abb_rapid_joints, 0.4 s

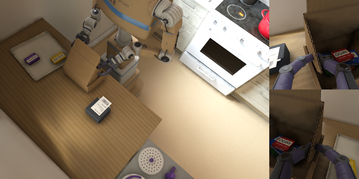R joints -22 15 -38 108 24 -11 86, 358 -128 143, 91 26 -33, 31 -95 8, 0, tips 0 -7 146, 0 7 145. L joints -4 19 -68 103 50 -18 93, 359 88 144, 90 -26 -34, -30 -95 -8, 0, tips 0 8 146, 0 -7 145. Torso joints 709. Base. Camera 828 541 1286, -42 -16 -89, -63 76 16
T_ROB_R: MoveAbsJ [-21.9,14.6,-38.2,107.6,24.1,-10.5,86.1], vmax, fine, tool0;
T_ROB_R: g_MoveTo 0.0;
T_ROB_R: Set_thumb [0.0,-7.4,145.5];
T_ROB_R: Set_index [0.0,7.0,145.0];
T_ROB_L: MoveAbsJ [-4.3,19.4,-68.1,102.5,50.4,-17.8,93.2], vmax, fine, tool0;
T_ROB_L: g_MoveTo 0.0;
T_ROB_L: Set_thumb [0.0,7.9,145.9];
T_ROB_L: Set_index [0.0,-6.8,145.3];
Set_torso [708.7];
Set_base [0.0,0.0,0.0];

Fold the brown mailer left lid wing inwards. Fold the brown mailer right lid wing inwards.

T_ROB_R: MoveAbsJ [-21.8,14.0,-38.6,100.8,24.1,-1.4,87.1], vmax, fine, tool0;
T_ROB_R: Set_thumb [0.0,3.8,140.1];
T_ROB_R: Set_index [0.0,-10.4,136.7];
T_ROB_L: MoveAbsJ [-4.9,18.3,-68.7,95.0,50.1,-9.5,96.4], vmax, fine, tool0;
T_ROB_L: Set_thumb [0.0,-5.0,139.9];
T_ROB_L: Set_index [0.0,10.7,137.0];
Set_base [0.1,0.0,0.0];
